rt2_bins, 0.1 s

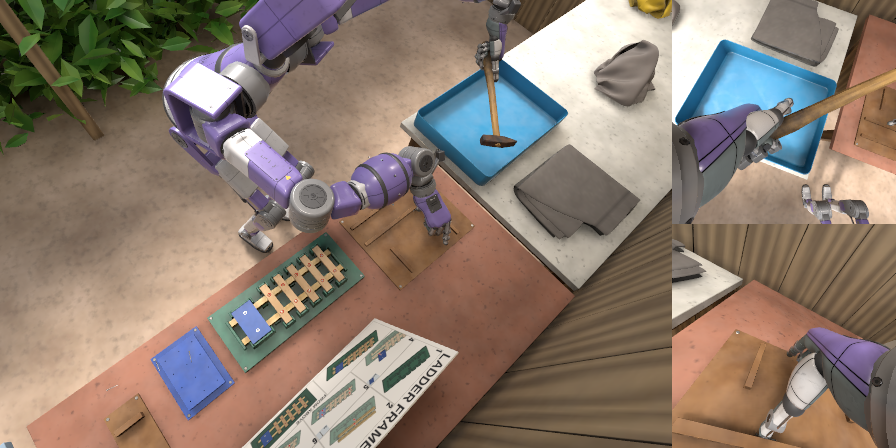R 660 -39 821, 11 6 -99, 87 -49 7, 75, tips 15 -15 122, 15 105 124, 6 44 75, -10 40 66. L 535 363 997, -44 -56 -70, -72 -25 65, 0, tips 64 -97 79, 22 -38 63, 6 -41 52, -12 -41 47. Base. Camera 589 -599 1770, -15 40 -90, 86 50 8

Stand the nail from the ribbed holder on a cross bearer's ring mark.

0 129 127 128 128 128 128 61 128 128 128 128 128 128 128 128 128 128 128 128 128 128 128 128 128 128 255 128 128 128 128 128 128 128 128 128 128 128 128 128 128 128
